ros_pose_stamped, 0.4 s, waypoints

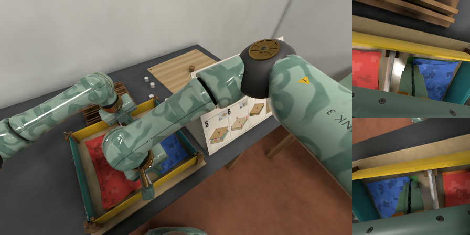R 331 61 38, 14 -21 -97, -52 82 -25, 2. L 512 177 37, 13 -21 -97, 52 -82 25, 2. Base. Head 0 52. Camera 161 0 517, 62 0 -79, 0 -100 0
right_pose: {position: {x: 0.3309, y: 0.0609, z: 0.0375}, orientation: {x: -0.278, y: 0.952, z: -0.122, w: 0.036}}
right_gripper: {position: 0.0022}
left_pose: {position: {x: 0.5116, y: 0.1769, z: 0.0369}, orientation: {x: 0.952, y: 0.279, z: 0.035, w: 0.120}}
left_gripper: {position: 0.0022}
base: {forward: 0.0000, left: 0.0000, turn_left: 0.000}
head: {pan: -0.001, tilt: 0.906}

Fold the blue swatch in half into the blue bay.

right_pose: {position: {x: 0.3293, y: 0.0632, z: 0.0340}, orientation: {x: -0.278, y: 0.952, z: -0.126, w: 0.035}}
right_gripper: {position: 0.0012}
left_pose: {position: {x: 0.5110, y: 0.1791, z: 0.0333}, orientation: {x: 0.952, y: 0.278, z: 0.038, w: 0.123}}
left_gripper: {position: 0.0000}
base: {forward: 0.0000, left: -0.0002, turn_left: 0.000}
